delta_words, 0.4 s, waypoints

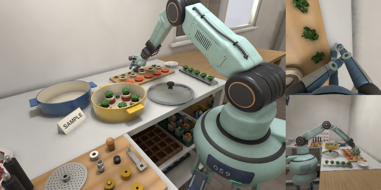R -87 369 1057, -57 71 41, 12 -42 90, 29, tips 0 34 130, 13 13 156, -13 10 155. Base. Camera 395, -2 48 88, 100 4 0

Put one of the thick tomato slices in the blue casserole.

R right 15 down 2 near 27 tipaway 0 open 2t500500500i500500500m494491500 B500500500
